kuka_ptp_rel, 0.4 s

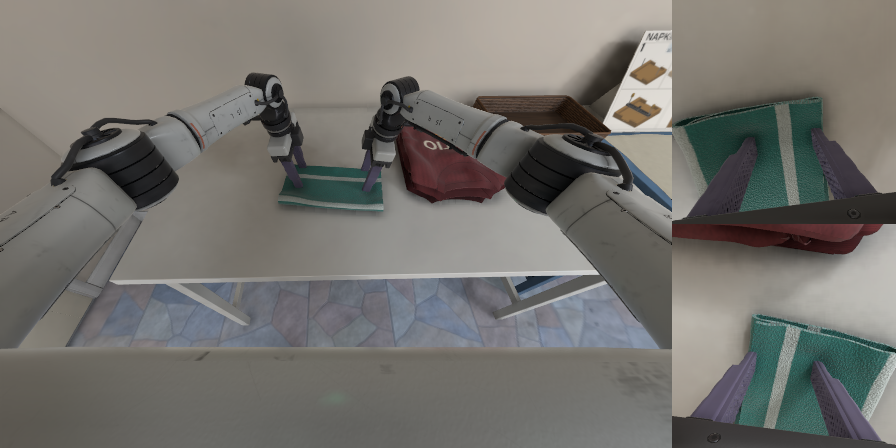R joints 77 11 -81 45 -101 75 -56, 640 -91 828, 12 14 -98, -99 1 -12, 66. L joints 78 7 -81 34 -98 75 -70, 656 111 827, 10 -15 -98, 99 -8 11, 66. Torso joints 354. Base. Head 0 56. Camera 140 0 1311, 56 0 -83, 0 -100 0

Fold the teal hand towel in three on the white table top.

R: PTP_REL {A1 0.24, A2 -1.16, A3 0.15, A4 -2.45, A5 0.25, A6 -0.07, A7 -1.33}
L: PTP_REL {A1 0.21, A2 -1.12, A3 0.28, A4 -2.52, A5 0.24, A6 -0.40, A7 -1.46}
L: GRIP(66.2)
